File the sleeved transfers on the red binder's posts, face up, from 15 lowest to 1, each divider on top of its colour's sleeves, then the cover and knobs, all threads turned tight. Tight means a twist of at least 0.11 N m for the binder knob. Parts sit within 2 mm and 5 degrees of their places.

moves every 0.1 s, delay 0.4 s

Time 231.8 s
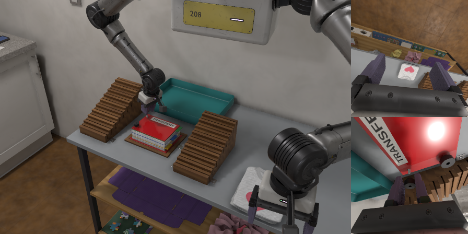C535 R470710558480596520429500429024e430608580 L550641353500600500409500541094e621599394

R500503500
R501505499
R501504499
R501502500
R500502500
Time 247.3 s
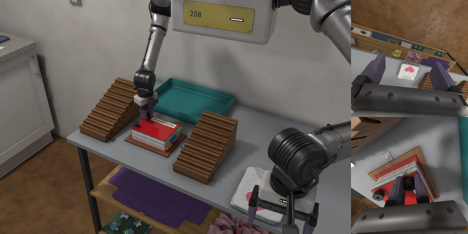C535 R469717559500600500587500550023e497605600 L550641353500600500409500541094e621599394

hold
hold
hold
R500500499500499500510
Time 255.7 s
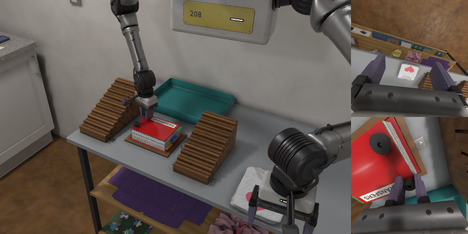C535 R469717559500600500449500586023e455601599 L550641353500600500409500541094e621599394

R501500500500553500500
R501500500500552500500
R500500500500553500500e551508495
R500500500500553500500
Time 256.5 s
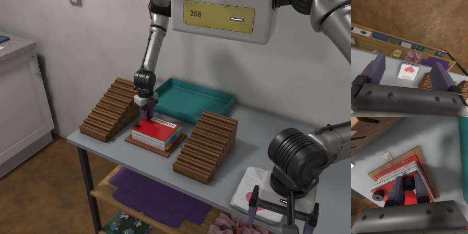C535 R469717559500600500587500550023e496605600 L550641353500600500409500541094e621599394

R500500499500541500500e544516466
R501500499500520500500
hold
hold
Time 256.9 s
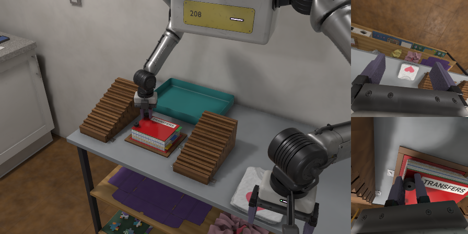C535 R469717559500600500596500473023e517611589 L550641353500600500409500541094e621599394

hold
R500500499500500500510
R500500499500500500509
hold
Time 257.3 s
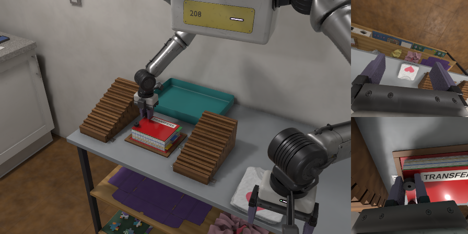C535 R470717559500600500590500456023e523613583 L550641353500600500409500541094e621599394

hold
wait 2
R500500501500488500500
R499500500500466500500
R499500501500450500500e461485531
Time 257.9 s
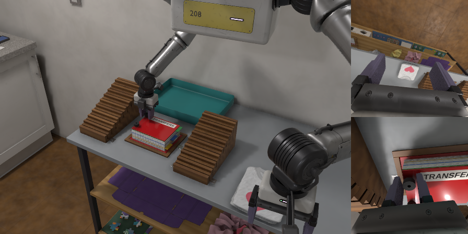C535 R470717559500600500590500456032e523613583 L550641353500600500409500541094e621599394

R499500501500445500500
R500499501500445500500e450484527
R501499500500445500500
R500500500500445500500
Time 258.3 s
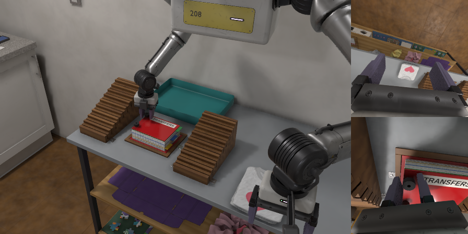C535 R469717559500600500600500497032e514610591 L550641353500600500409500541094e621599394

R500500500500446499500e445490512
R500500500500446499500
R499500500500446500500
R500500500500445500500e446495497
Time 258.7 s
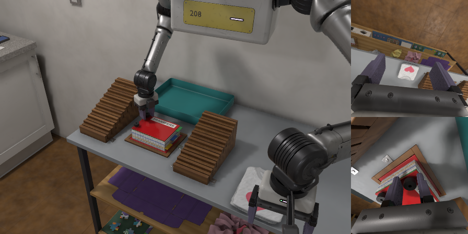C535 R470717559499600500570500571032e494604600 L550641353500600500409500541094e621599394

R500500499500445499500
R499500500500446499500
R500500500500446500500
R500500500500445500500
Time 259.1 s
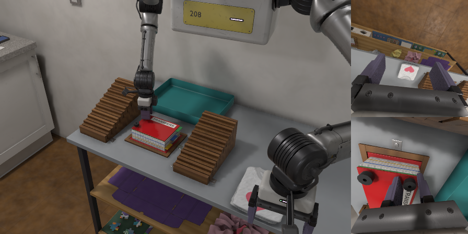C535 R470717559499600500497500600032e471601602 L551641353500600500409500541094e621599394

R500500499500445500500e457502480
R500500500500446500500
R500500500500446500500
R500500500501446500500
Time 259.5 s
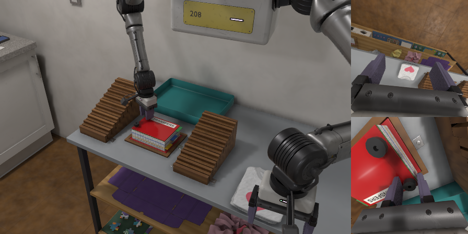C535 R470717559500600500425500566032e452601597 L550641353500600500409500541094e621599394

R500500500501446500500
R500500500500446500500
R500500500500445500500
R500500500500445500500
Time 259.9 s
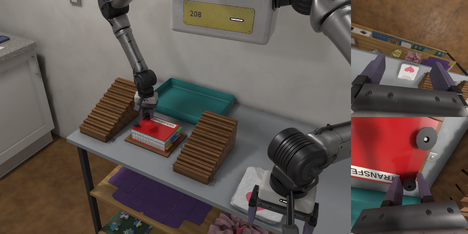C535 R470717559499600500400499491032e436602589 L550641353500600500409500541094e621599394

R500500499501446500500
R500500500501445500500
R500500499500445499500
R500500500500445499500
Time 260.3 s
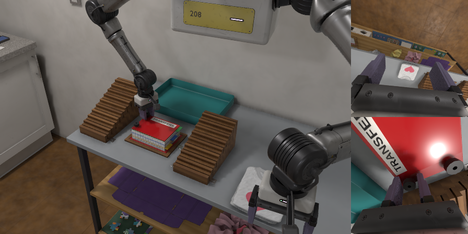C535 R470717559499600499438499422032e427604580 L550641353500600500409500541094e621599394

R500500500500446500500
R501500500500445500500
R500500500500445500500
R500500500500445500500
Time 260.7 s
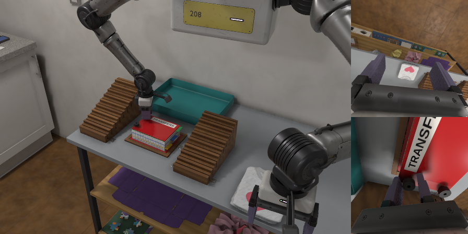C535 R469717559500600500514500401032e422606573 L550641353500600500409500541094e621599394

R500500500500445500500
R500500500500445500500
R500500500500445500500
R500500500500445500500e494506480
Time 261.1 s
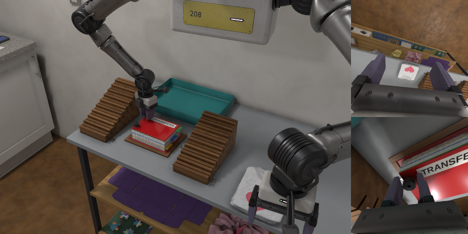C535 R470717559500600500581500442032e418608566 L550641353500600500409500541094e621599394

R500500500500446500500
R500500499500457501500
R500500500500479500500
hold
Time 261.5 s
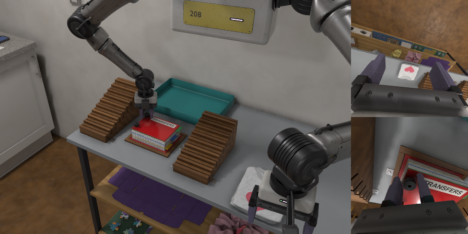C535 R470717559500600500598500519032e415610559 L550641353500600500409500541094e621599394

R500500501501500500500
hold
R501500500500500500500
hold
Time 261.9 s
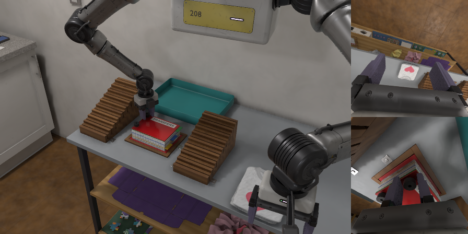C535 R469717559500600499584500555032e414611555 L550641353500600500409500541094e621599394

R500500500500500500487
hold
hold
hold
hold
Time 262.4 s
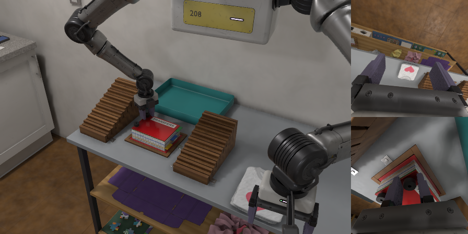C535 R470717559500600500583500555032e414611555 L550641353500600500409500541094e621599394

hold
R500500500500501500494
R500501500500508500500
R500501500500518500500
R500501500500534500500
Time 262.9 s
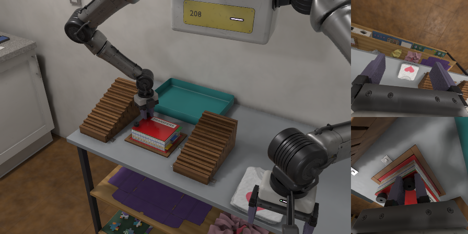C535 R470717559500600500583500555023e414611555 L550641353500600500409500541094e621599394

R500501500500548500500
R500501500500555500500
R500501500500556500500
R500501500500556500500
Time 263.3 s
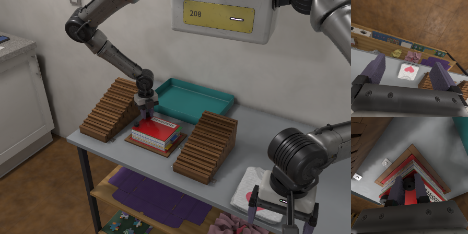C535 R470717559500600500595500531023e415610558 L550641353500600500409500541094e621599394

R500501500500557500500
R500501500500557500500
R500501500500556500500
R500501499500556500500
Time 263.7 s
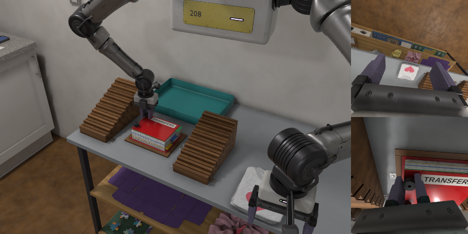C535 R470717559500600500588500453023e417608565 L550641353500600500409500541094e621599394

R500501499500556500500
R500501499500557500500
R500501499500556500500e512497516
R500501499500556500500
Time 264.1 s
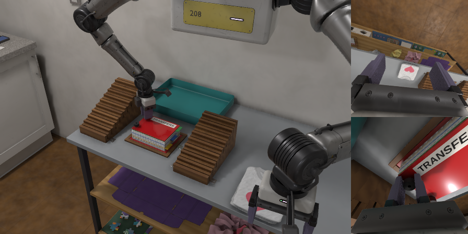C535 R470717559500600500525500403023e421606572 L550641353500600500409500541094e621599394

R500501499500556500500
R500501499500556500500
R500501499500556500500
R500501499500556500500
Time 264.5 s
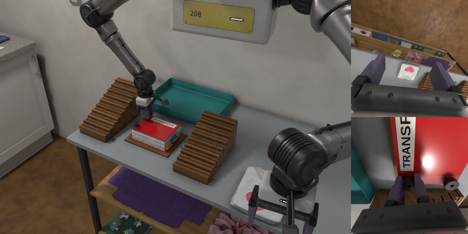C535 R470717559500600500445500416023e426604579 L550641353500600500409500541094e621599394

R500501499500556500500e525497520
R500501499500556500500
R500501499500556500500
R500501499500556500500
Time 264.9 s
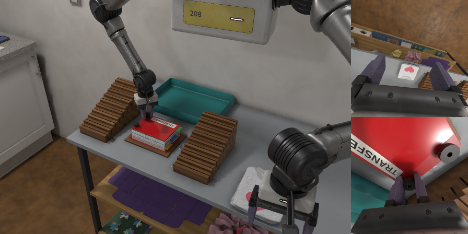C535 R470717559500600500401500484023e435602588 L550641353500600500409500541094e621599394

R500501499500555500500e539499518
R500501499500555500500
R500501499500556500500
R500501499500556501500e548503510
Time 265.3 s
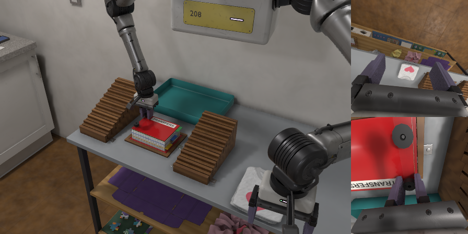C535 R470717559500600500421500562023e449601596 L550641353500600500409500541094e621599394

R500501499500556500500
R500501499500555500500
R500500499500555500500
R501500499500556500500e555509494
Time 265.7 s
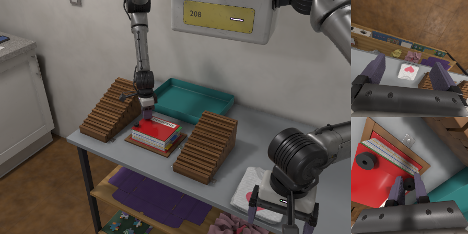C535 R469717559500600500492500600023e468601602 L550641353500600500409500541094e621599394

R501500499500555500500
R501500499500555500500
R500500499500555500500e551513478
R500500499500550500500
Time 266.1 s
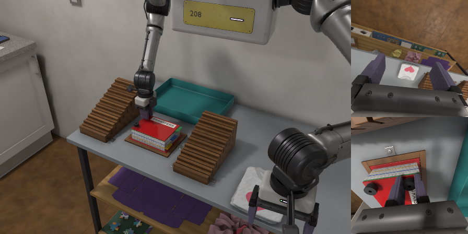C535 R469717559500600500568500573023e491604601 L550641353500600500409500541094e621599394

R500500499500543500500
R500500499500536500500e529511479
R500501499500529500492
R500501501500517500500
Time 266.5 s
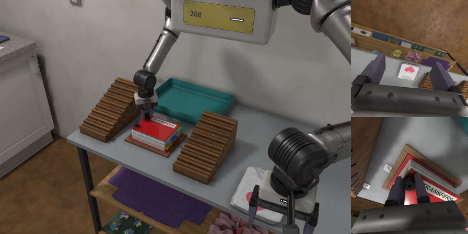C535 R470717559500600500600500504025e511609592 L551641353500600500409500541094e621599394

R500501500500505500504
hold
hold
hold
